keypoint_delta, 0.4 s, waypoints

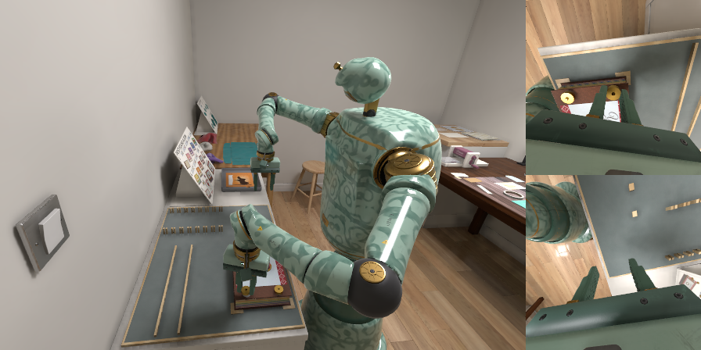R 27 492 947, -1 100 0, -99 -1 -13, 54. L -17 574 514, 0 100 0, -98 0 20, 23. Base. Camera 1462, 2 42 91, 100 -5 0

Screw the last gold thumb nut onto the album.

R500500500 L502502510522500496477500506 B500500500
